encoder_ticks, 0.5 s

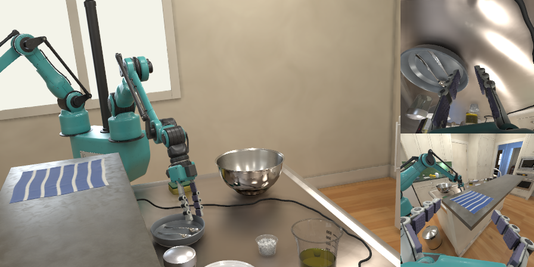R joints 14 31 123 80 108 100, 557 -62 379, -6 98 -17, 98 3 -22, 116. L joints 58 60 127 -2 69 27, 430 829 40, 17 32 -93, -98 12 -14, 38. Torso joints 271. Camera 1431 1574 639, -79 -55 -26, -55 83 -9
2211,2400,3446,2958,3274,3181,116,2709,2728,3489,2031,2828,2352,38,271

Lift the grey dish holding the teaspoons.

2211,2401,3447,2958,3274,3181,116,2708,2734,3493,2031,2829,2352,0,271
